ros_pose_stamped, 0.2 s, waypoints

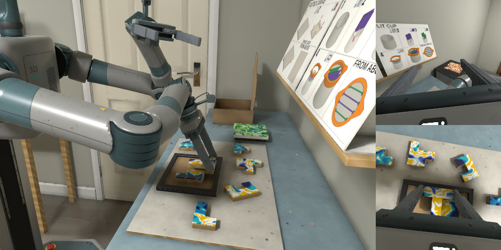R 666 -44 66, 42 -8 -90, -19 -98 0, 88. L 556 -86 459, 55 -83 -13, -82 -56 13, 128. Base. Camera 587 -885 492, 0 94 -34, 100 0 0
right_pose: {position: {x: 0.6659, y: -0.0440, z: 0.0662}, orientation: {x: 0.971, y: -0.093, z: 0.219, w: 0.021}}
right_gripper: {position: 0.0880}
left_pose: {position: {x: 0.5565, y: -0.0862, z: 0.4590}, orientation: {x: 0.685, y: -0.311, z: 0.558, w: 0.351}}
left_gripper: {position: 0.1280}
base: {forward: 0.0000, left: 0.0000, turn_left: 0.000}

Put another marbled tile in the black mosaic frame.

right_pose: {position: {x: 0.6655, y: -0.0442, z: 0.0600}, orientation: {x: 0.971, y: -0.094, z: 0.219, w: 0.021}}
right_gripper: {position: 0.0792}
left_pose: {position: {x: 0.5564, y: -0.0861, z: 0.4591}, orientation: {x: 0.685, y: -0.312, z: 0.558, w: 0.350}}
base: {forward: 0.0000, left: -0.0002, turn_left: 0.000}
